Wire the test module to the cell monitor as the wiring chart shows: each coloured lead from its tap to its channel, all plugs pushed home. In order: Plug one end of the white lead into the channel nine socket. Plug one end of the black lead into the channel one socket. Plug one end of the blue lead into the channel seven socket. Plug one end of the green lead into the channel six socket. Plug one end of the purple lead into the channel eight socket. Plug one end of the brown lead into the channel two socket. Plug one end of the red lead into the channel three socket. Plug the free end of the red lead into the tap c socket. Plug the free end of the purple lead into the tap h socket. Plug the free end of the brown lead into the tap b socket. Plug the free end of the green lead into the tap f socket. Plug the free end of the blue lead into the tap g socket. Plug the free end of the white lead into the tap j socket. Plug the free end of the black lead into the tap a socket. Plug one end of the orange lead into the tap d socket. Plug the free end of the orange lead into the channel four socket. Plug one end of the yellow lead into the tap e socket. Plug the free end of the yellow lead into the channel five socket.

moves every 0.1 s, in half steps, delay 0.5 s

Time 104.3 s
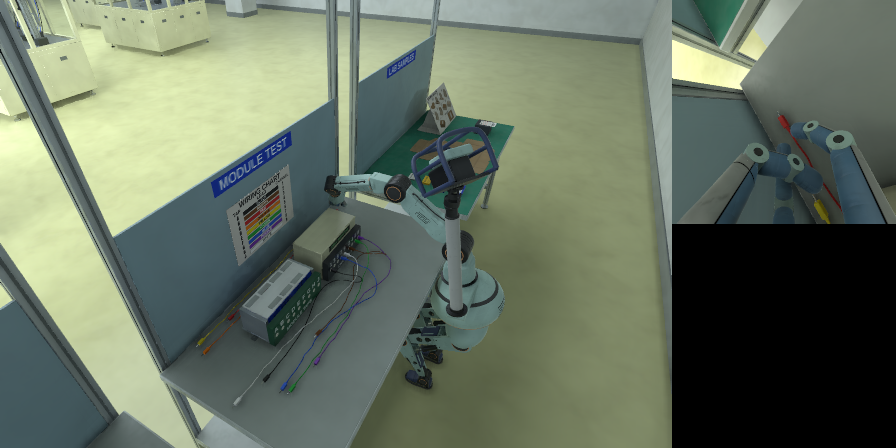C537 R503811708515581557480559422026t500528602i515509647m485509647e567744631

hold
hold
R500500500
hold
R496506506
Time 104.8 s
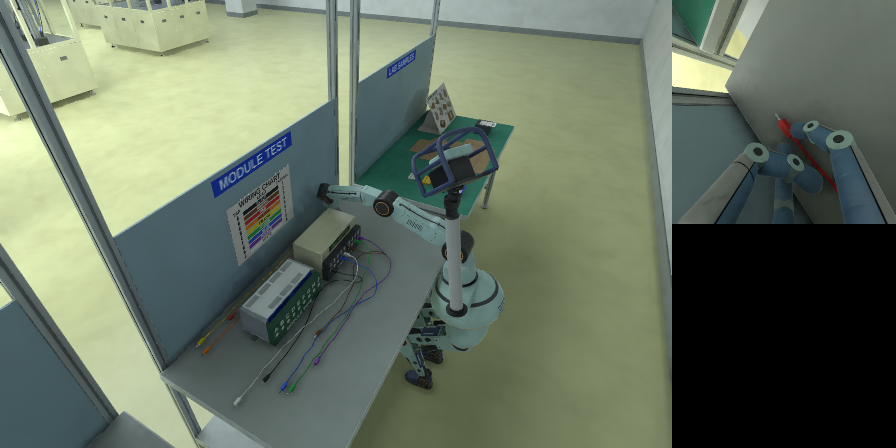C537 R498827717521580556472560425026t500528602i515509647m485509647e559766638

R495512513502502499500
R500516515
R505516515
R506512508
R502512504
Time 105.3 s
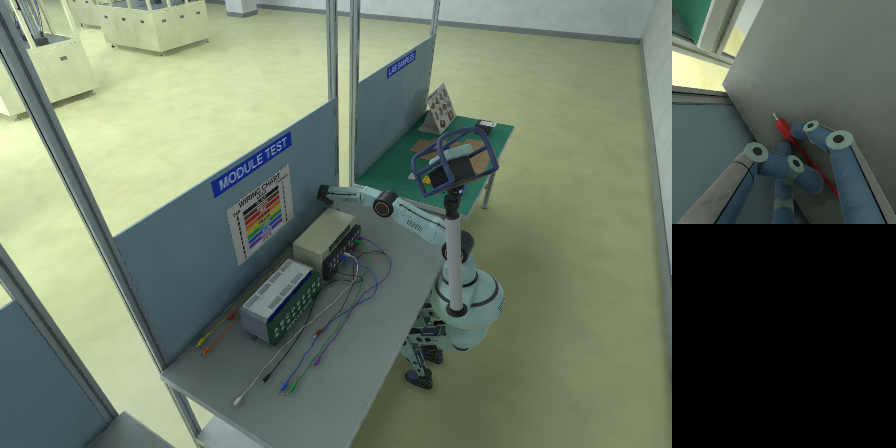C537 R498828717520580556472560425026t500528602i515509647m485509647e559766638

hold
Ri501503501m501503501
Ri502505502m500506502
Ri502507503m500508503
Ri490499500m510499500
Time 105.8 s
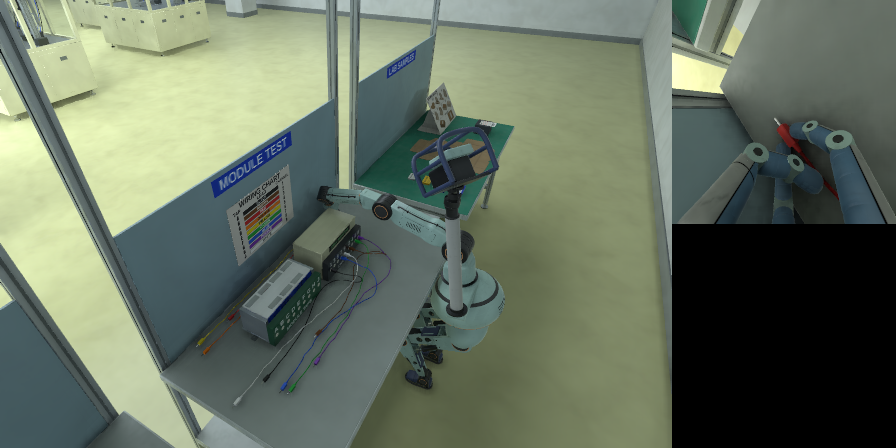C537 R498832720521580557472561426025t500528602i514508646m485507646e558772640

Ri482492490m518493490
Ri484493490m516493490
Ri486497491m514497491
Ri486501493m513501493
hold
Rt500500499
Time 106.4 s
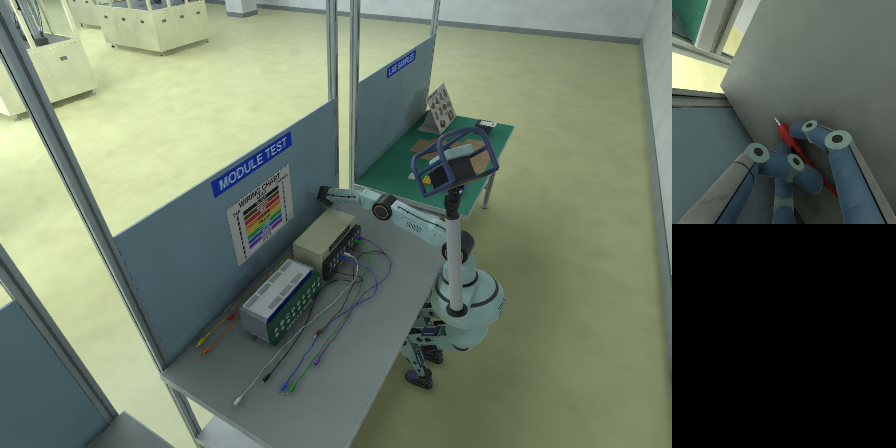C537 R498832720521579557472561426023t500528602i514507647m487507647e558772640

hold
hold
hold
Ri482494489m517493489
hold
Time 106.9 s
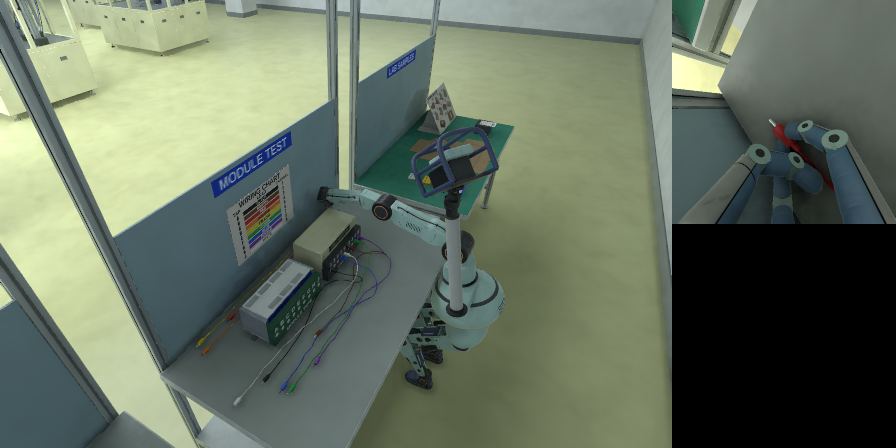C537 R498833720521580557472561426019t500528602i512503645m489504644e558772640

Rt500500501
Ri483498491m517497491
Rm517498491
hold
hold
hold
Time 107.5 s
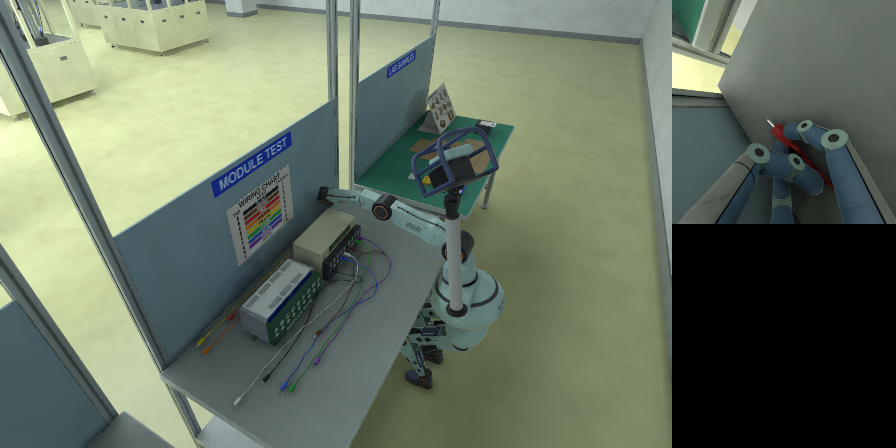C537 R498833720521580557472561426018t500528601i511501644m489501643e558772640

hold
R505476498
R509448496
R519420498
R526406504503498501500
R530398509511496504500
R532396508517496504500
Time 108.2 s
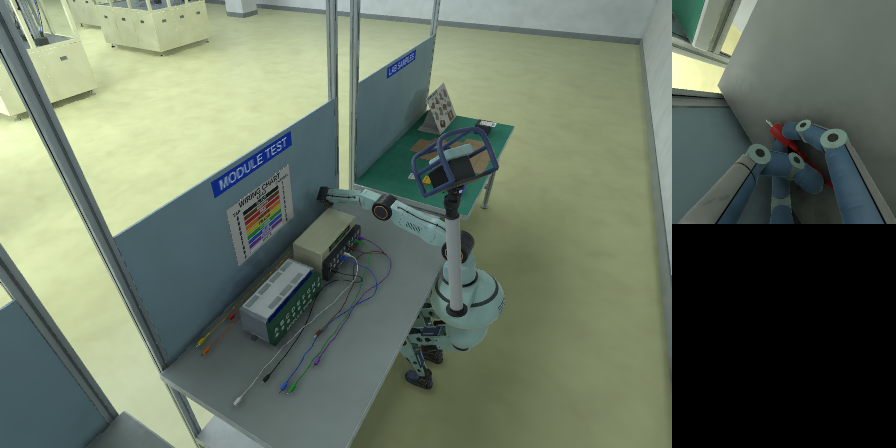C537 R498833720521580557472561426018t500528602i511500643m489501643e558772640

R534396509518496505500
R533400510518496507500
R533400512518496507500
R533398512519496505500
R535398511519496505500
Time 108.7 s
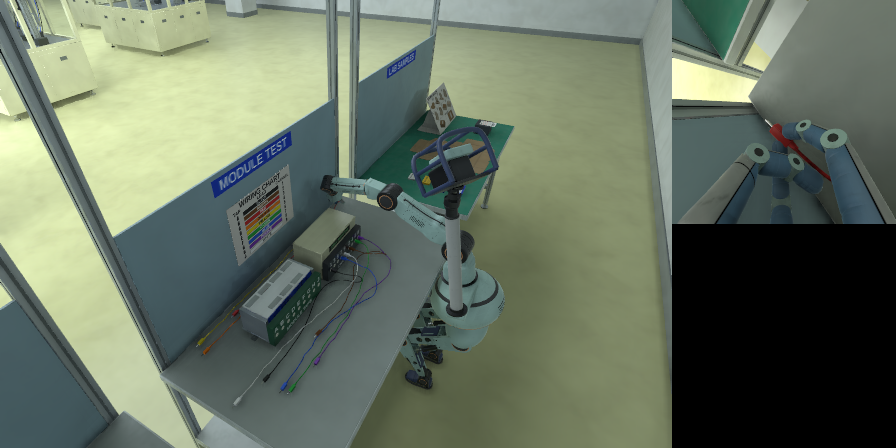C537 R503812721519578560472563428018t500528602i511500643m489501643e564754637

R533398512518496507500
R536398513518496507500
R536400513518496507500
R536400513518496507500
R536400513518496507500
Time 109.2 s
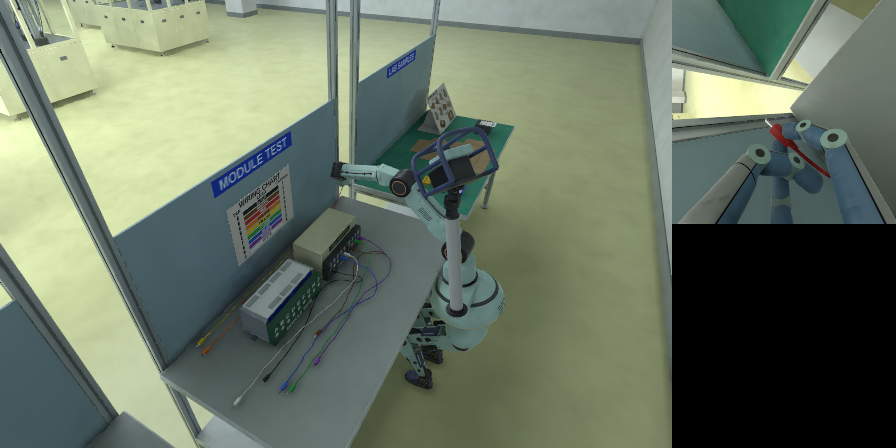C537 R513784724512567574471573438018t500528602i511500643m489501643e576733630

R537400514518496507500
R537402514519494509500
R539402514519494509500
R539400514519496509500
R539400514518496507500
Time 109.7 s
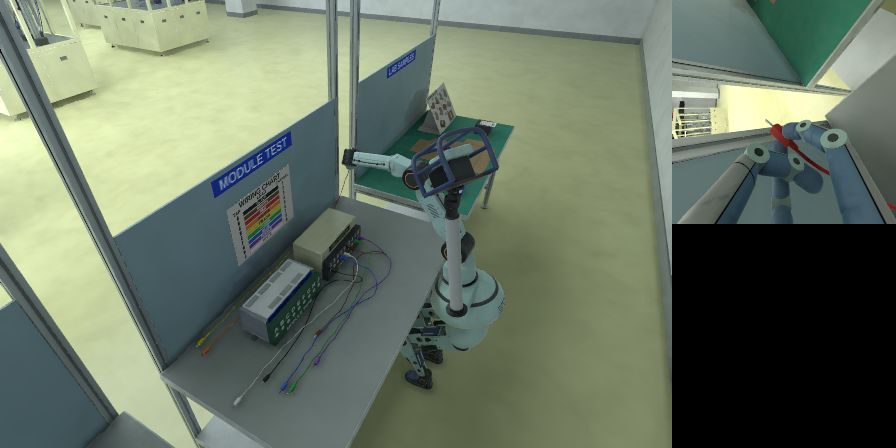C537 R522756728505554584468581451018t500528602i511500643m489501643e589719624

R537400514518496507500
R537400514519496509500
R539400514519496509500
R539402514519496509500
R537402514519494509500
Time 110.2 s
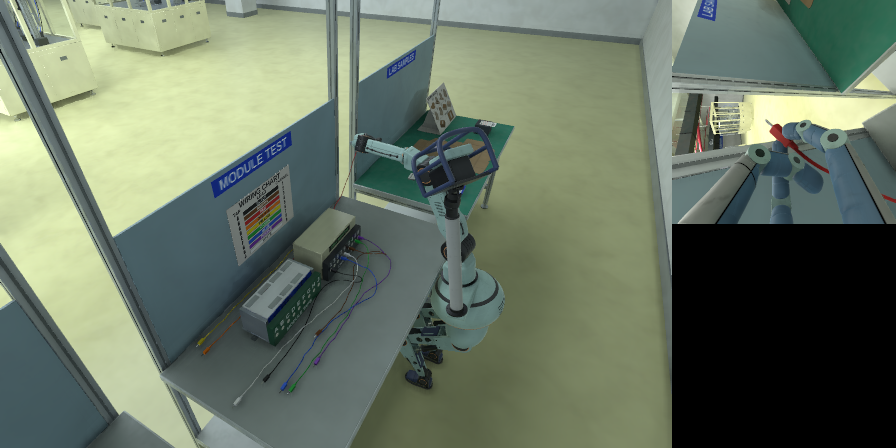C537 R532729731497538592463585463018t500528602i511500643m489501643e600711618

R538400516519494509500
R540400515517496510500
R540402515518496512500
R540402515520496511500
R545404509519496509500
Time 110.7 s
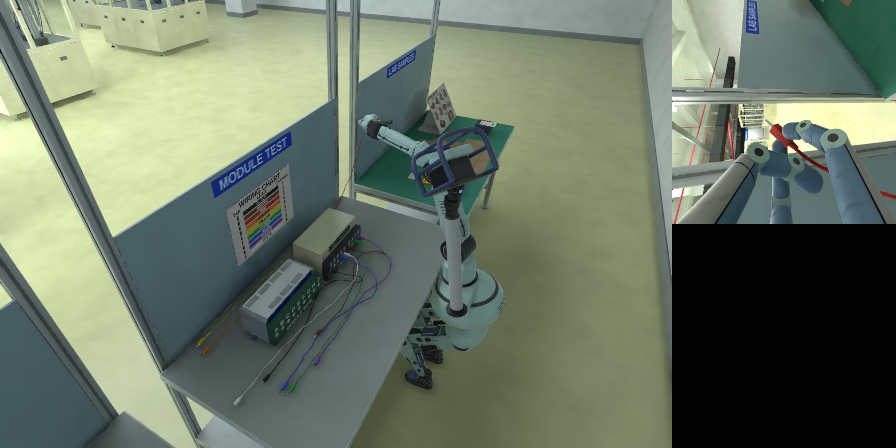C537 R543701735491521597457587477018t500528602i511500643m489501643e607707614

R555410500517498508500
R566422486511508500500
R572438471506522489500
R577458457501530482500
R580478448497532479500
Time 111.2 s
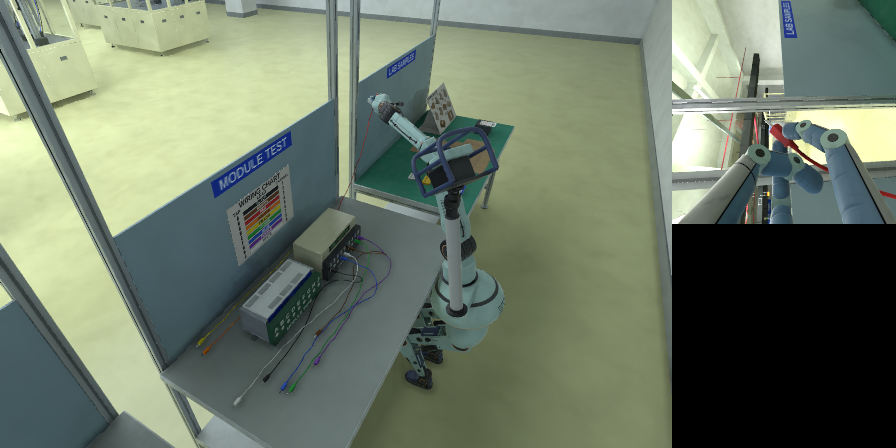C537 R553674739485504599450586489018t500528602i511500643m489501643e610707615

R582490442497534479500
R581498441496534480500
R582500442494534481500
R580500443492534482500
R572500449491530484500
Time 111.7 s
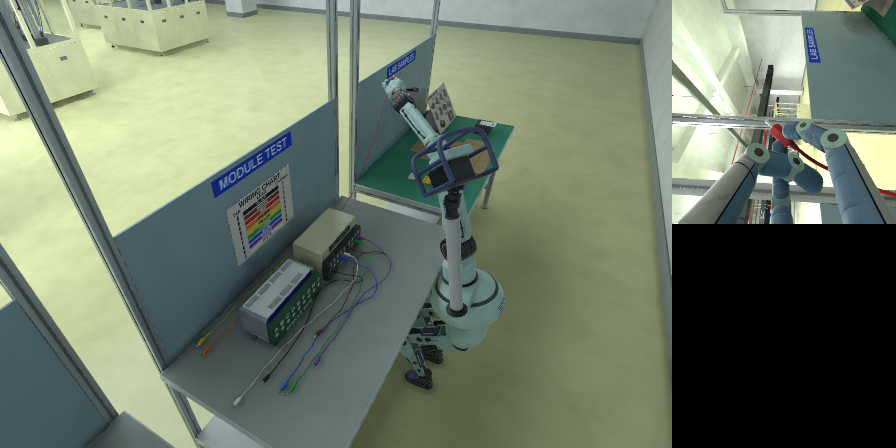C537 R571655734496496600453588502018t500528602i511500643m489501643e614705612

R561500456492526486500
R550500465493522488500
R537500475494516492500
R520502487497510497500
hold
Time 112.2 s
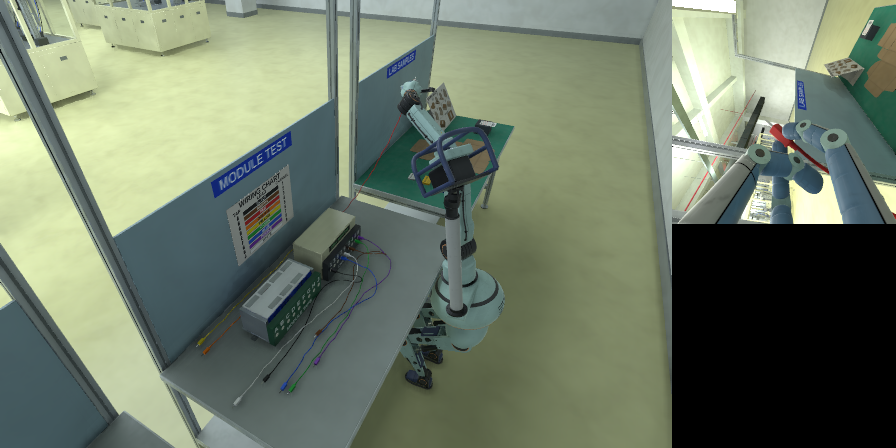C537 R594654719525498597472596509018t500528602i511500643m489501643e620702599

R500500500500502500500
hold
hold
hold
hold
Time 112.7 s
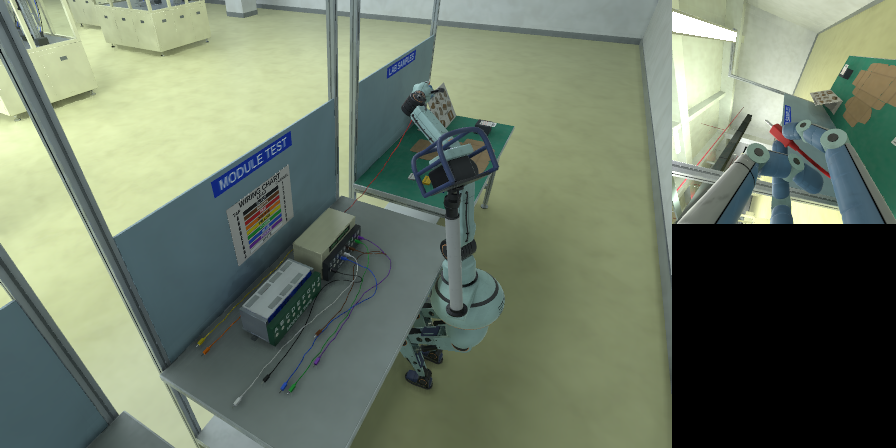C537 R606654710541500591482598508018t500528602i511500643m489501643e623701594

hold
hold
hold
hold
hold
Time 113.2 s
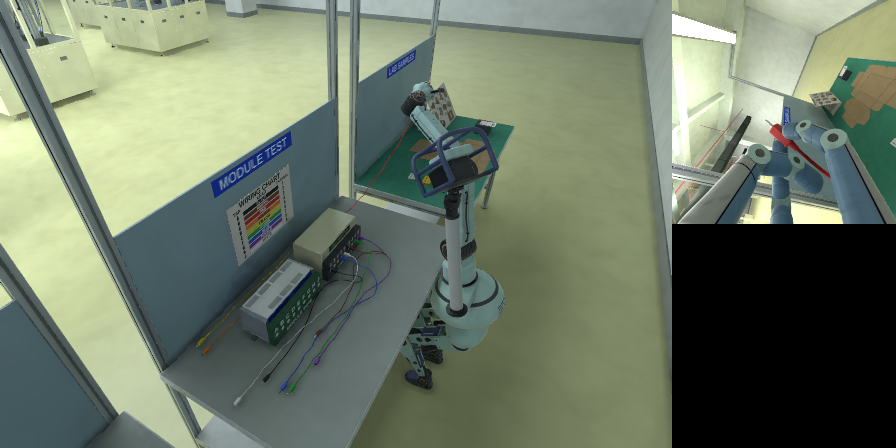C537 R606654710541500591482598508018t500528602i511500643m489501643e623701595

hold
hold
hold
R512500519
R524500540
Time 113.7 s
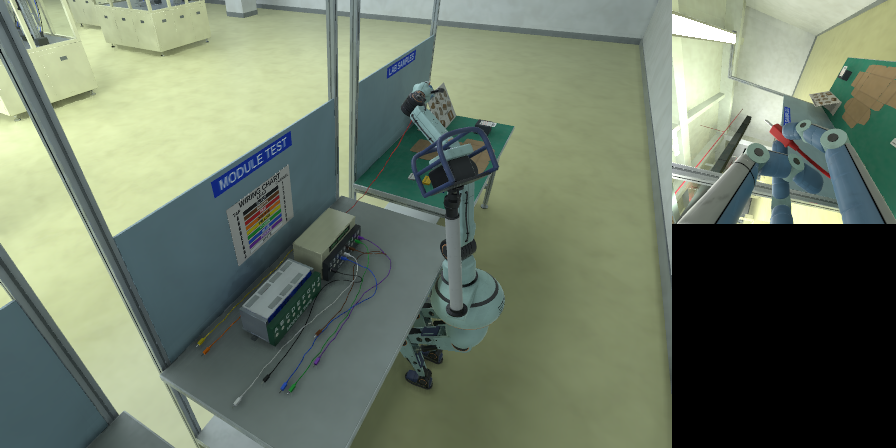C537 R606654710541500591482598508018t500528602i511500643m489501643e623701595

R528502549
R527500547
R529500546
R527500543
R516500526
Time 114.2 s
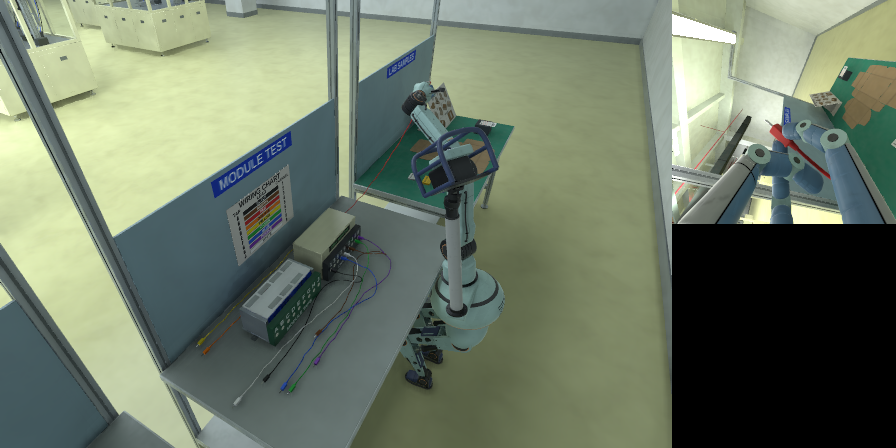C537 R608654713541500591482598508018t500528602i511500643m489501643e622701595

R505498507
hold
hold
hold
hold
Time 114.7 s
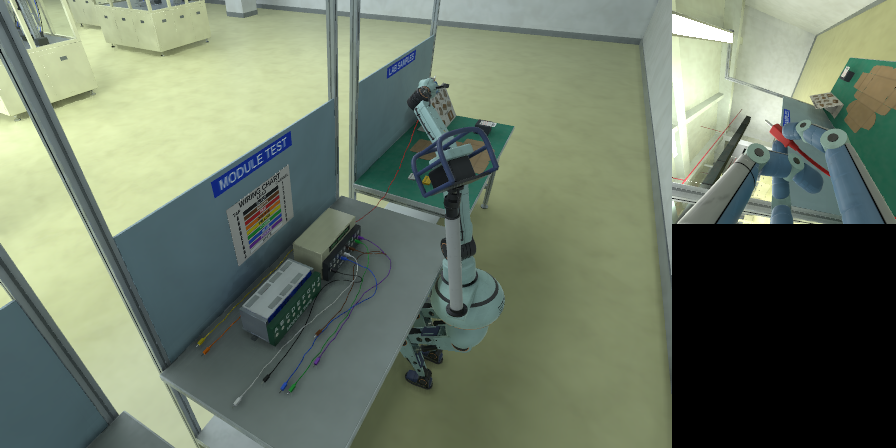C537 R615654725541500591482598508018t500528602i511500643m489501643e619702603

R498502501
hold
hold
hold
hold
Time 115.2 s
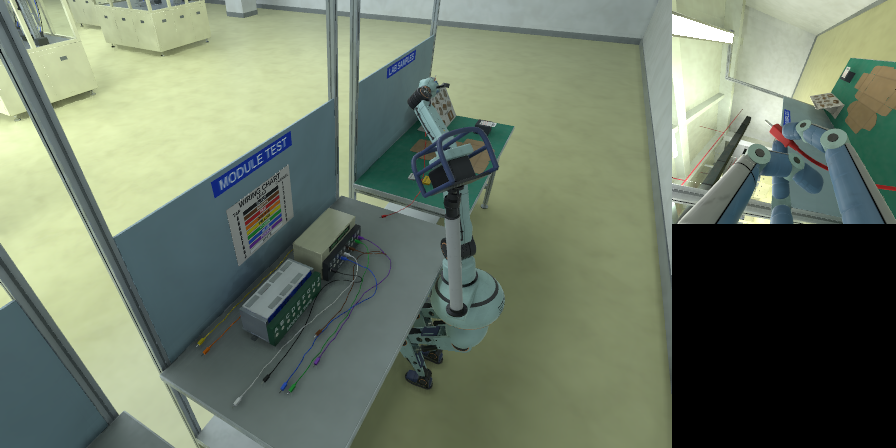C537 R615654725541500591482598508018t500528602i511500643m489501643e618702603

hold
hold
hold
hold
hold
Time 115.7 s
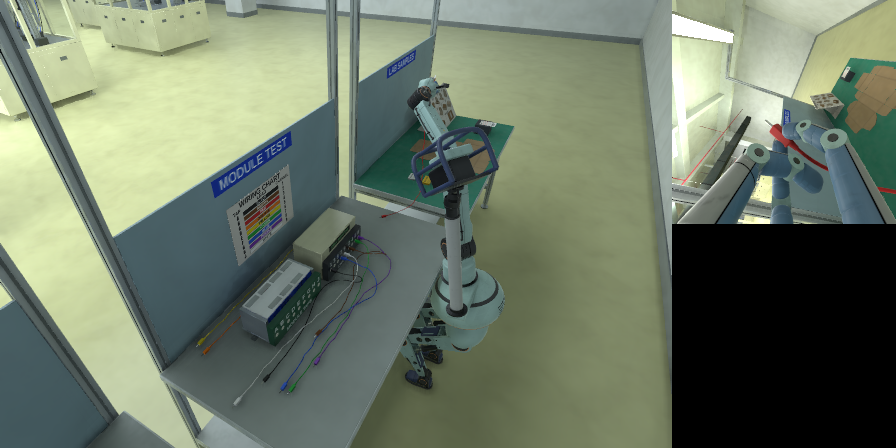C537 R615654726541500591482598508018t500528602i511500643m489501643e618702603

hold
hold
hold
hold
hold
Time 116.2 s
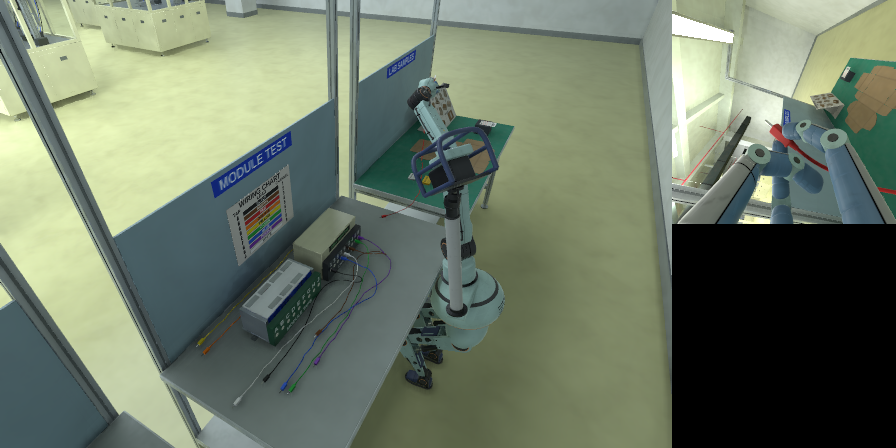C537 R615654726541500591482598508018t500528602i511500643m489501643e618702603

hold
R495500498498498501500
R477506486496494502500
R458512473494488501500
R436516458490482502500
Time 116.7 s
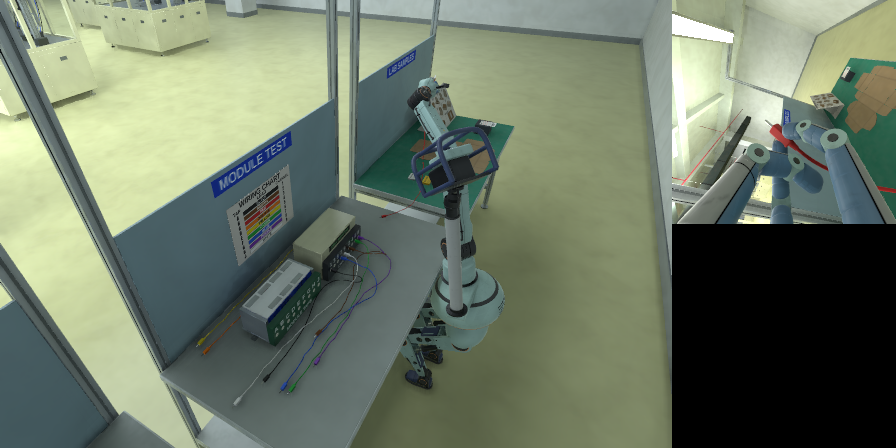C537 R615654726541500591482598508018t500528602i511500643m489501643e618702603

R421520449486478504500
R411522445484476503500
R408524444484476503500
R408524444484474503500
R412524444483474501500
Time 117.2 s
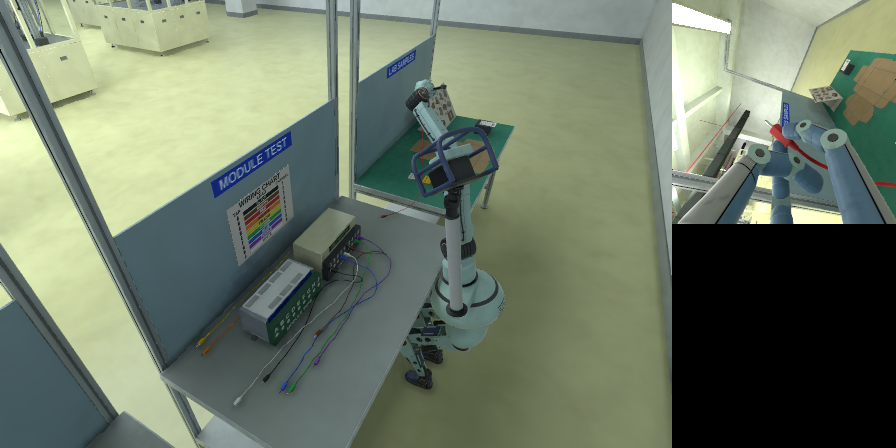C537 R609656722536503593481598504018t500528602i511500643m489501643e619702601

R413530442482474499500
R419536439482474499500
R428546435484474498500
R438554433484474498500
R450564430484474498500
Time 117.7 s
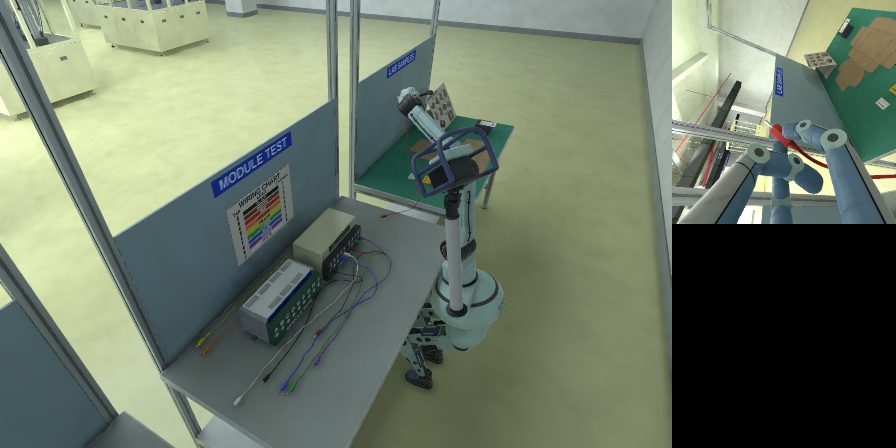C537 R584663707514517597480597486018t500528602i511500643m489501643e624701595

R461572430483474496500
R471576430483474496500
R475578428482474495500
R476578430482474495500
R474582431482474495500
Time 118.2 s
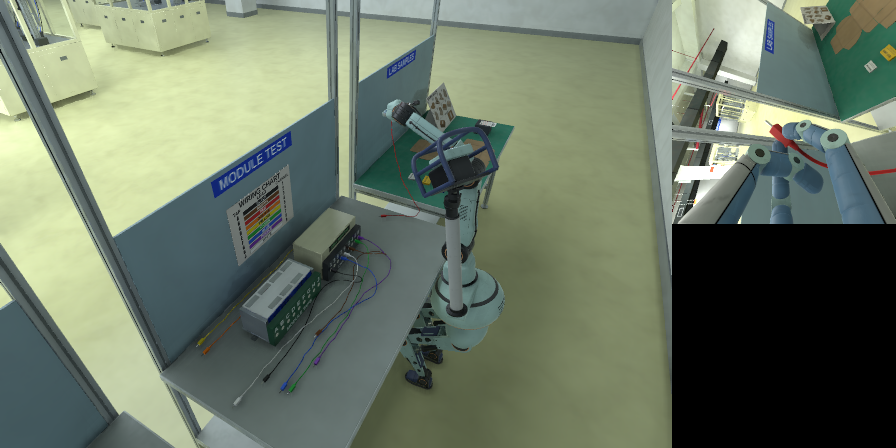C537 R564675690492531595488594468018t500528602i511500643m489501643e631700593

R475580432482474493500
R477580432483474492500
R475582432485474491500
R475582432484474489500
R475582432484474489500
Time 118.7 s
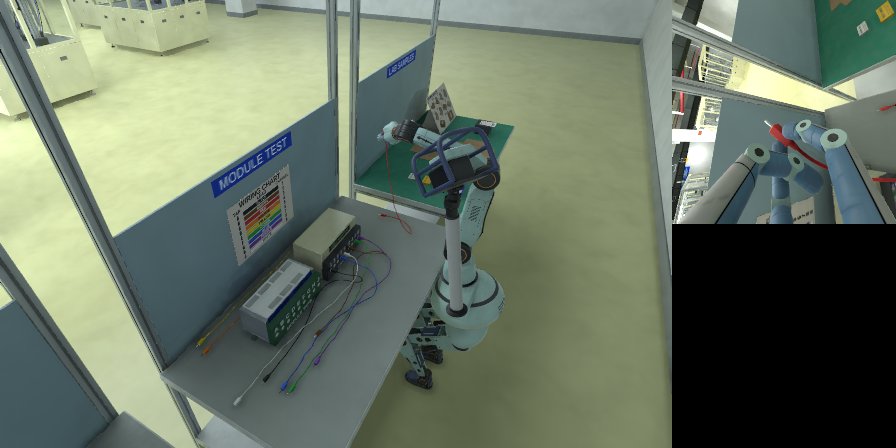C537 R556696671473544585501589454018t500528602i511500643m489501643e647701592

R475582432484474489500
R473582433486474489500
R474582435486474489500
R474582435485472487500
R474580435487472486500
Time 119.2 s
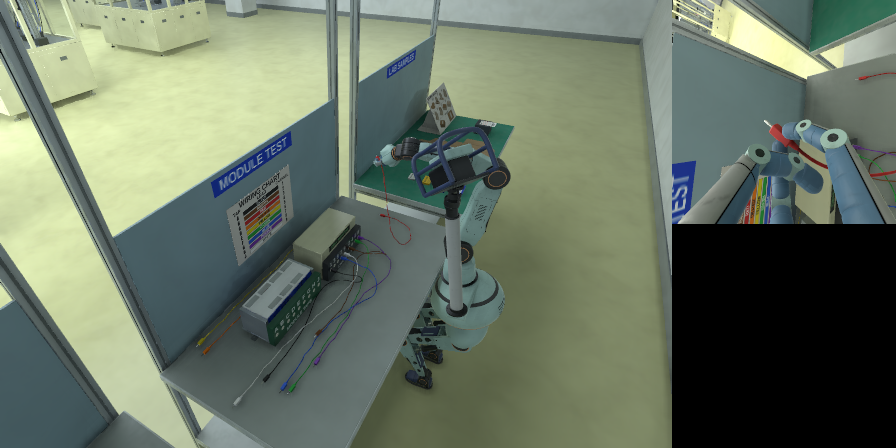C537 R549718652459557571520581446018t500528602i511500643m489501643e657703596

R471582434490474487500
R469584435490474487500
R470582437489474485500
R470582437491474484500
R470584437491472484500
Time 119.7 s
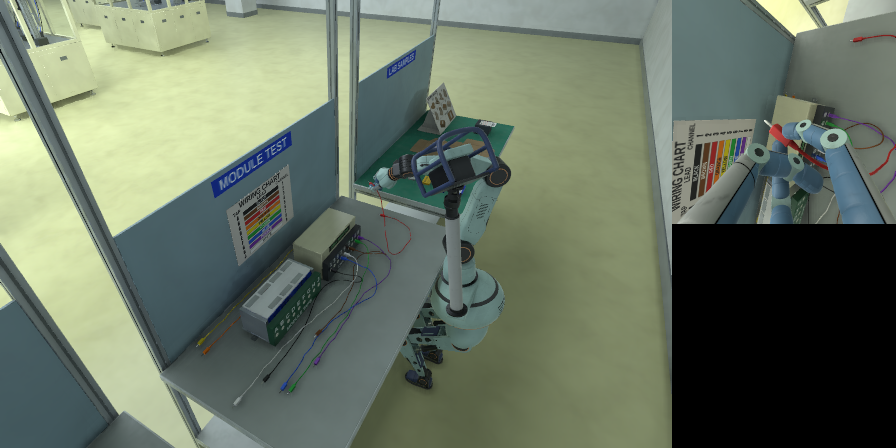C537 R542741634451569552542572444018t500528602i511500643m489501643e659703601

R469584439492474486500
R467584440494478487500
R465584441496484491500
R463588446496490495500
R462590449
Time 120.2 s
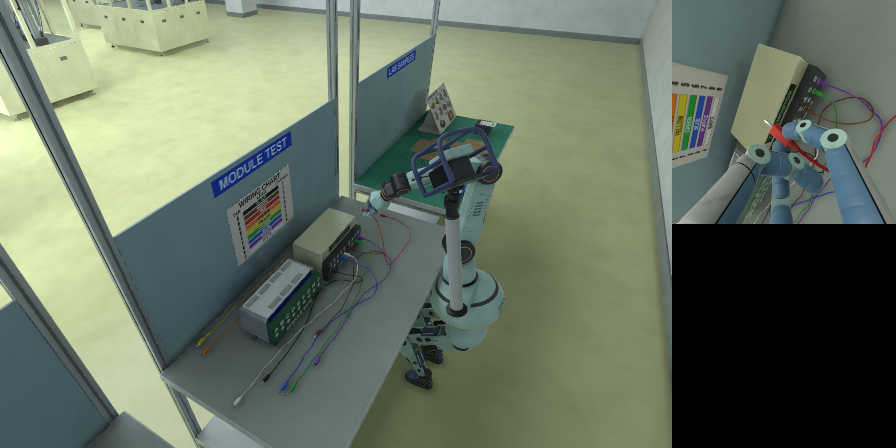C537 R534763616451580535563561452018t500528602i511500643m489501643e651702604

R461590451
R459590457
R457594462
R457592466
R462582477
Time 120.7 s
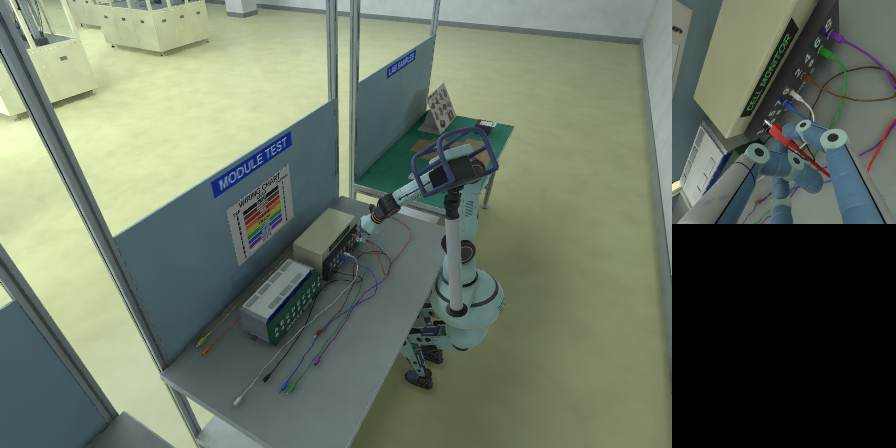C537 R524787600453585525575553460018t500528602i511500643m489501643e633701604

R465570489
R470552500
R477536508
R488520507
R495506504
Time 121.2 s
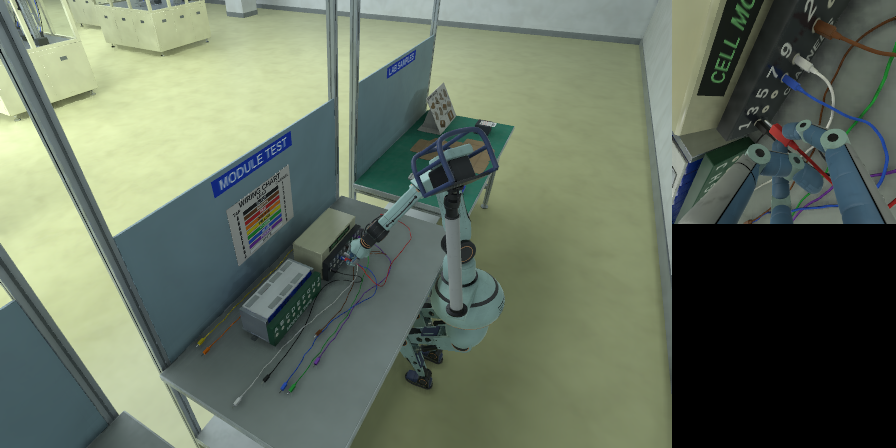C537 R513811589454585525575552460018t500528602i511500643m489501643e608704598

hold
hold
R493498505498504496500
R488496507497506493500
R488496507498504495500
